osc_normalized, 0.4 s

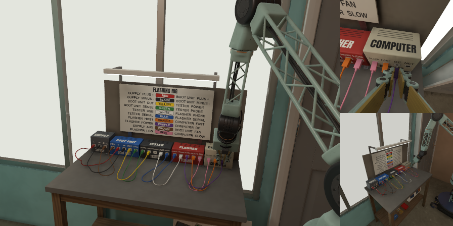R 311 -732 70, 0 -58 -82, -100 1 0, 12. Camera 386 554 694, 16 -94 -28, -98 -18 4

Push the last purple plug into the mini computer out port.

[0.003, -0.049, 0.001, 0.000, 0.000, 0.000, 1.00]
